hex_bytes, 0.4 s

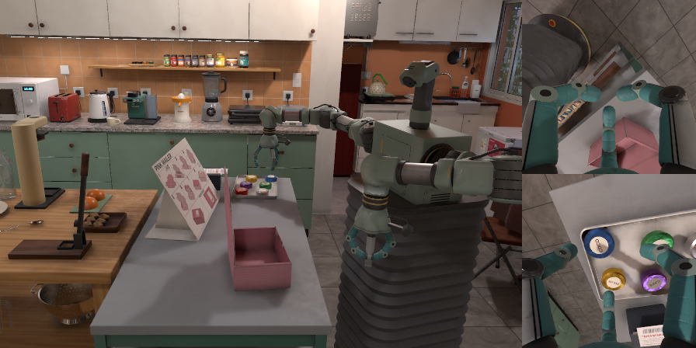R 49 602 1991, 0 100 0, -66 0 -75, 91, tips 0 -54 147, 46 27 147, -47 27 146. L 282 541 970, 0 100 0, -26 0 -97, 23, tips 0 20 133, 17 -10 133, -17 -10 133. Base. Camera 693, 1 31 95, 100 -2 0

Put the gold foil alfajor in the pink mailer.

8028047978008008005AF800800800800800800800800800800800800800800800D55800800800800800800800800800800800800
